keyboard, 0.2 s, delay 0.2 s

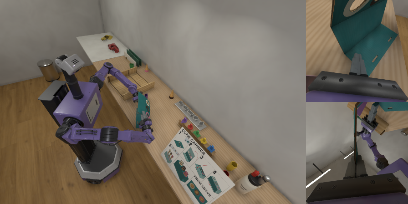R -19 885 743, -25 -18 95, -71 70 -5, 6. L -35 1044 949, 48 66 -59, -78 1 -63, 0. Base. Camera 1065, 5 71 70, 100 -7 0

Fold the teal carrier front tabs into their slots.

R> a13 f9 s1 i1 l9 x6
